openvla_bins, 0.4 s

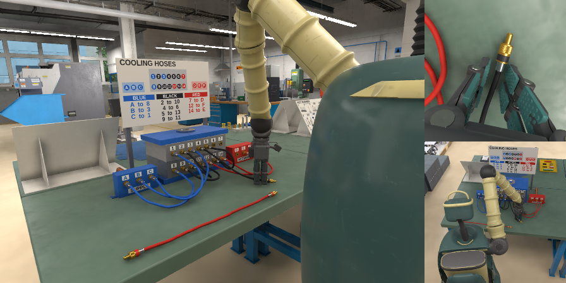R 195 152 1047, 2 98 21, -9 21 -97, 26. Base. Camera 391, -3 -98 -21

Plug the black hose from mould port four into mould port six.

128 128 128 128 128 127 32 128 128 128
